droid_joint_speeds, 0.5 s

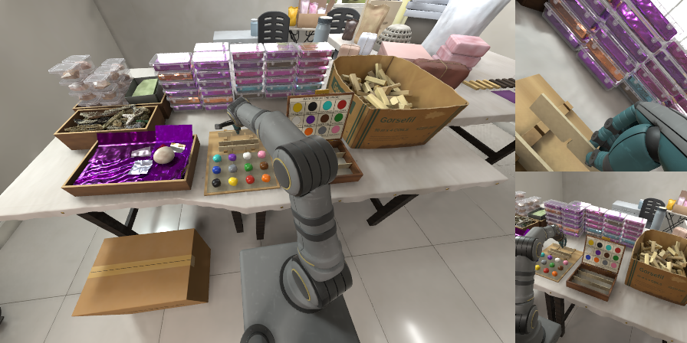R joints -18 25 -1 84 -23 31 33, 613 151 60, 12 0 -99, 99 0 12, 0, tips 13 35 103, 20 44 105, 5 44 105. Torso joints 309. Base. Camera 15 149 525, 62 -9 -78, -14 -99 0

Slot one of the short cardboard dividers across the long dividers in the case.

[0.98, -0.65, 0.56, 0.77, 1.48, -0.05, -2.07, 1.00, 0.000, 0.000, 0.000, 0.000, 0.000, 0.000, 0.000, 0.000, 0.000, 0.000, 0.000, 0.000, 0.000]
